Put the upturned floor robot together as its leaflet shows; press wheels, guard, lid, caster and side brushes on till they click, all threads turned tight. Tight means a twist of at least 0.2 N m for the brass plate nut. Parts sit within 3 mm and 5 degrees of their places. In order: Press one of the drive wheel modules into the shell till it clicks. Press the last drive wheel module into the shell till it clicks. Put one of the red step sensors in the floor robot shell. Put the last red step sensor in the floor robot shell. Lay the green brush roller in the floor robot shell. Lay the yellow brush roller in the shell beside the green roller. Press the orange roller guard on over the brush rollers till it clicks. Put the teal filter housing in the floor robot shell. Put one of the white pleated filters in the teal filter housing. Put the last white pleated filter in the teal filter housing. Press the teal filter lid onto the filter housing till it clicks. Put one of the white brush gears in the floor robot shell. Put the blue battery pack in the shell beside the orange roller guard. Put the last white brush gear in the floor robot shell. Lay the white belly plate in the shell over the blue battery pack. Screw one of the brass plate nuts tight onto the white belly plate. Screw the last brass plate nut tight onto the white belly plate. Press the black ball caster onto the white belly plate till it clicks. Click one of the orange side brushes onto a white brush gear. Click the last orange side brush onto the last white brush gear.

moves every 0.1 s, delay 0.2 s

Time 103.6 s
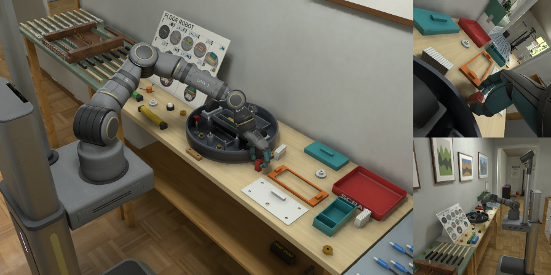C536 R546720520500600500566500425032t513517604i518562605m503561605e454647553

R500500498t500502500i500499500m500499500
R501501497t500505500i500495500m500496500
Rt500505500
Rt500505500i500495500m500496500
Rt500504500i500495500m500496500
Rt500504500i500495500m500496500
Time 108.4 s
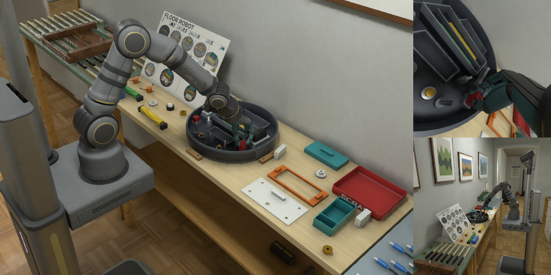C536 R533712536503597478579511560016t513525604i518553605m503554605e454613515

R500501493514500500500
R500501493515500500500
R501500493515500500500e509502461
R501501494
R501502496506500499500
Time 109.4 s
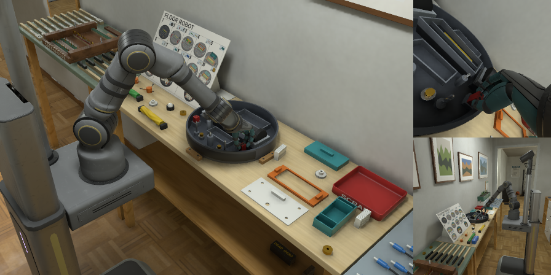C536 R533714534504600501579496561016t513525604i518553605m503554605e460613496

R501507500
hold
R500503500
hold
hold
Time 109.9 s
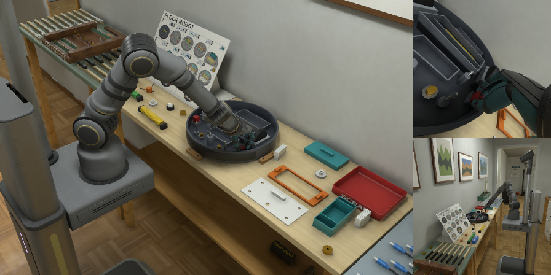C536 R533717534504600501579496561016t513525604i518553605m503554605e462615494

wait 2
Rt501505499i499496499m500498499
R500499500t500499500i500499500m500499500
Ri500501500m500501500
R500498500t500498500i500502500m500502500
R500494500t500498500i500502500m500503500
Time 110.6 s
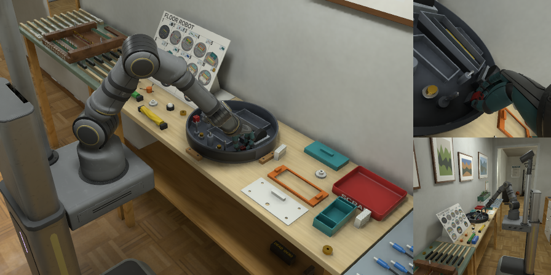C536 R533717534504600501579496561018t513524604i518554605m503555605e462615493

R500487501t500498500i500502500
R495475505i500503500
R488466513
R472467528500500501500t500499500
R458474542500499501500
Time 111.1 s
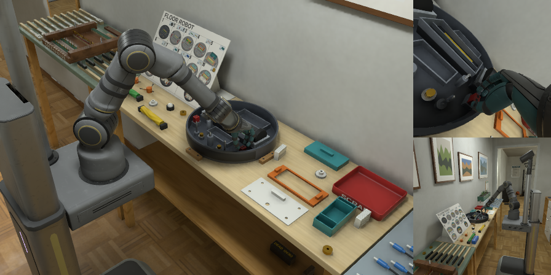C536 R532713535504600501579496561023t512522604i518557605m503558605e459613496

R447486552
R444493555500499501500
R450498549
R459499541501499501500
R467499534
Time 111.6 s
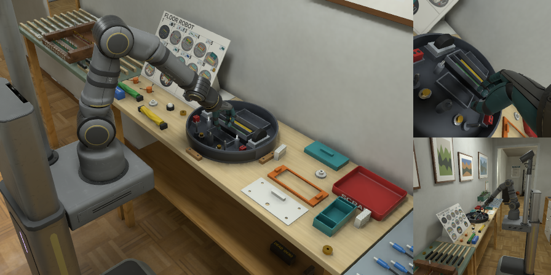C536 R515705552503600500579497562024t512521604i518558605m503558605e444607504

R470500530500499501500
R471500530
R470500530
R470499530e481500515
R470498530e481501514
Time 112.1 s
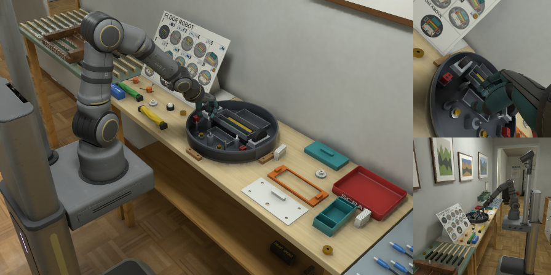C536 R502705565502600500578498563024t512521604i518558605m503558605e436606510

R465499536501499500500e476503517
R456499545
R448499553500499501500
R442499557500498501500
R440499559
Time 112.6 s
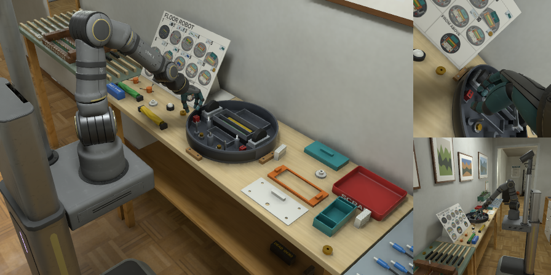C536 R488705578502600501577498563024t512521604i518558605m503558605e428607517

R439499559
R439499560
R439500560500498501500
R439500559
R439500559500498501500
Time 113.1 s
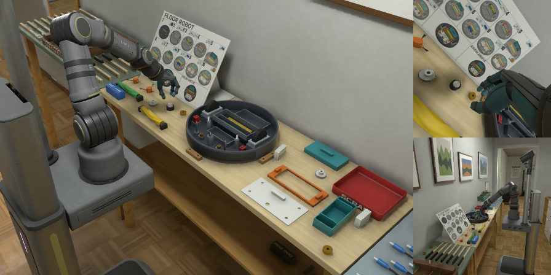C536 R465704601502600500577499564024t512521604i518558605m503558605e411613527

R439500559
R439501559501498501500
R441503557
R444506555
R454512545500499501500
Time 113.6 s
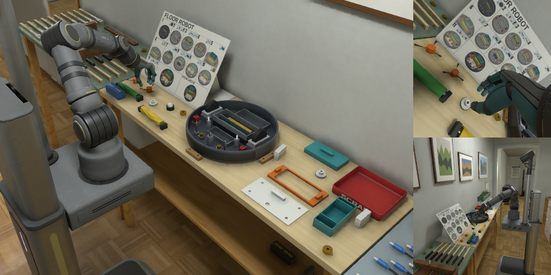C536 R441704625501600500575499566024t512521604i518558605m503558605e400624537

R467520532
R481521518
R492517509
R497511503
hold
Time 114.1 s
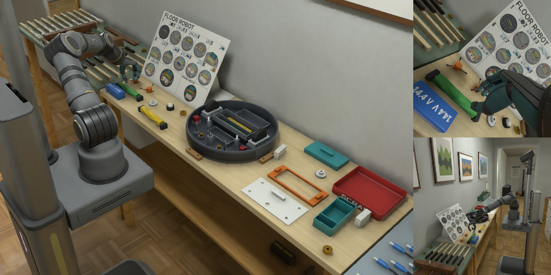C536 R425710639500600499575500567024t512521604i518558605m503558605e396637546

hold
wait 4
R502499500
hold
hold
hold
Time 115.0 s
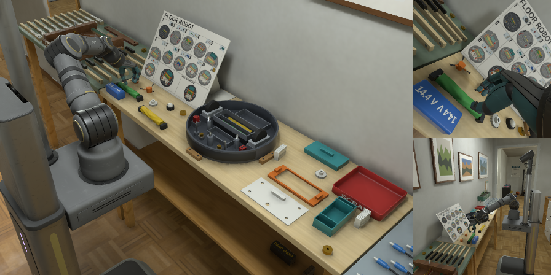C536 R425712640500600500575500567024t512521604i518558605m503558605e395639547

R502503499t500497500i500503500m501503500
R503509499t500495500i500504500m501505500
R504519499i500504500
R504526499m500503500
R503528500
R502524500
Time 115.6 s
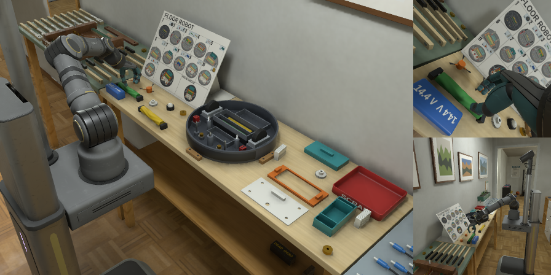C536 R425715640500600500575500567032t512517604i518561605m504562605e396640548

R501517500
R501510499
hold
hold
Rt501499500
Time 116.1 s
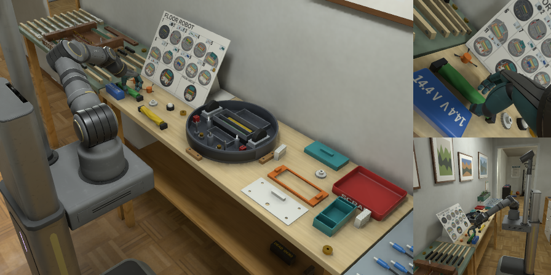C536 R426723640500600500575500567034t512516604i518562605m504563605e395644550

hold
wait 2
R500500500t500505500i500495500m500495500
hold
R500501499i500494500m500495500
R500500499t500504500i500494500m500495500
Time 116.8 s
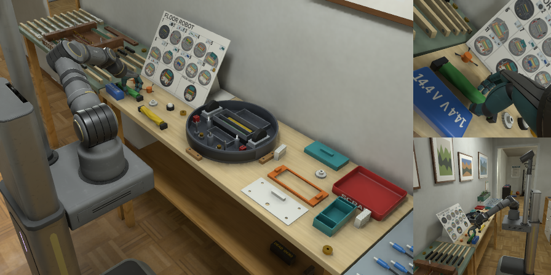C536 R426724640500600500575500567030t513518604i518560606m504561605e395644550

Rt500503500i500494500m500495500
Rt500499500i500499500m500495500
Rt500502499i500497499m500499499
Rt500507499i500495499m500499499
Rt501512498i499493498m500499499
Rt501512497m500498499
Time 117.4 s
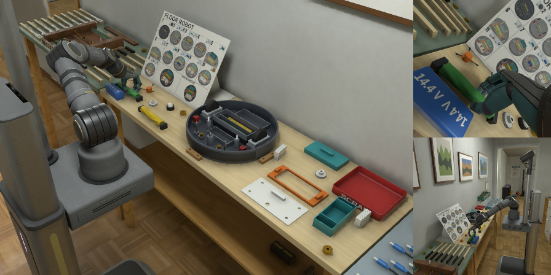C536 R425724640500600500575500567023t513520604i518555606m504555605e395644550

R501499500t501512497i499492498m500496499
R501494500
R501486500
R501472499
R502457499
R506441496
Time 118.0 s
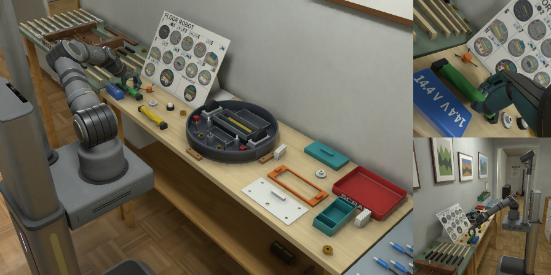C536 R425722640500600500575500567021t513522604i517555606m503555605e395644550

R513432491
R528437480
R544449469
R557468460499500500500
R565483454e521466475
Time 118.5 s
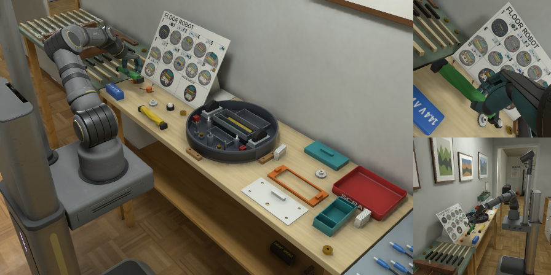C536 R430700637500600500575500567021t513522604i517555606m503555605e398632544

R568493452
R569498450499500499500
R569500450
R569500450499501499500
R569500450
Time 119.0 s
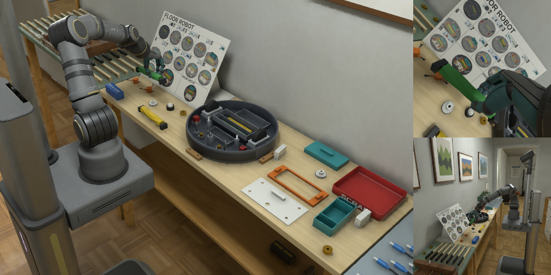C536 R455694619501600500574500567021t513522604i517555606m503555605e407618534

R569500450499501499500
R569500450
R569500450499500499500
R569500451498500499500
R569499451
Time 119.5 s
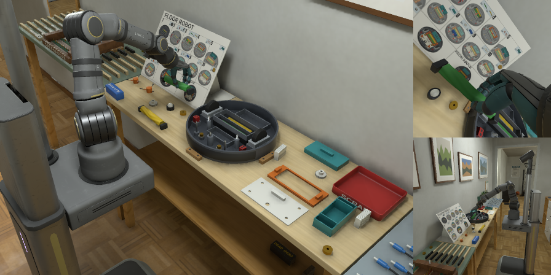C536 R482694600502600498575500566021t513522604i517555606m503555605e420611527

R570499451
R570499450499501499500
R570500450
R569503450
R564513454
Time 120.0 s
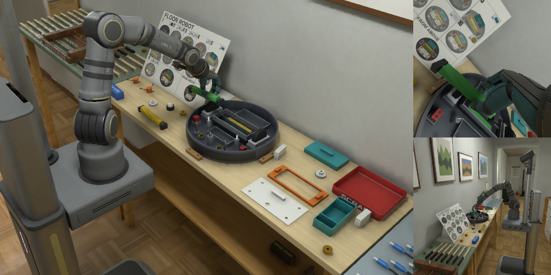C536 R509695581502600497575500566021t513522604i517555606m503555605e435609521

R556524459500500499500
R538532472
R522534484
R509527493
R503518497
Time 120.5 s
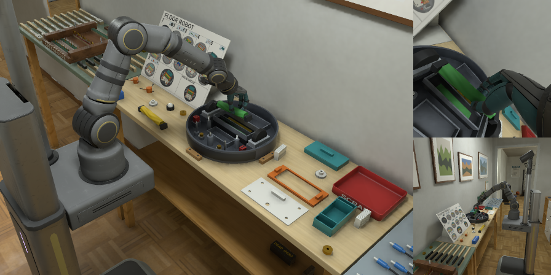C536 R530702566503600496575500566021t513522604i517555606m503555605e450613519

R501509499
hold
hold
hold
hold
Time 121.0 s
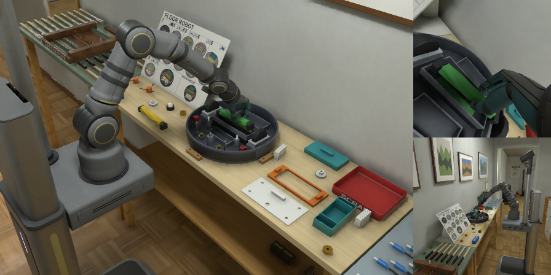C536 R532708565504600496575500566021t513522604i517555606m503555605e455615519

hold
hold
R499500500
hold
hold
Rt500511497i500491497
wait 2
R500500499501500502500
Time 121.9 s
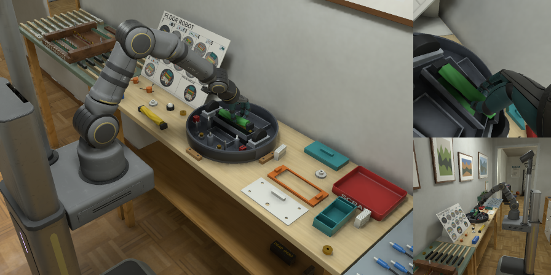C536 R531708565504600496575500566021t513522604i517554606m503555605e455615519

R500501497504499504500
R500502497506499505500e508502492
R501504497505499504500
R501505499
R500506500
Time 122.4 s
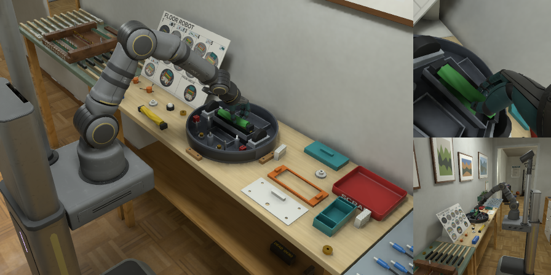C536 R531709564500600500575500566021t512521604i518554605m503555605e457615518

hold
R498503502
hold
R499501502501500501500
R500502500502500502500
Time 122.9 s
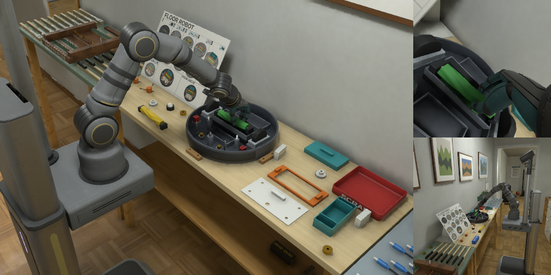C536 R531710565499600502574500567021t512521604i518554605m503555605e458616517

R500503500504500503500
R500503498504500503500
R499502497t503512498i500493498
R498502496
hold
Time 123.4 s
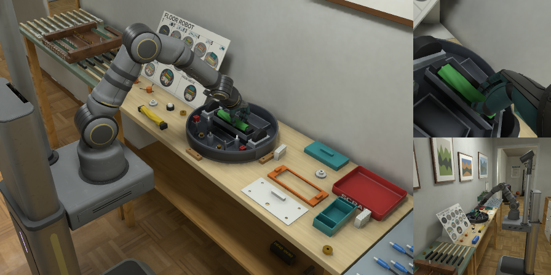C536 R531711565496600505575500567021t512521604i518554605m503555605e460616516

R500503498
R500505499
R500505500
hold
hold
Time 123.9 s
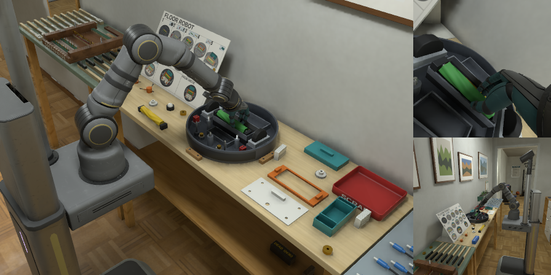C536 R530713564495600506575500567021t513521605i518554606m503555605e460617515

hold
R501497499
R501494500
R501491500
R500490500499500500500
R501491501496500499500
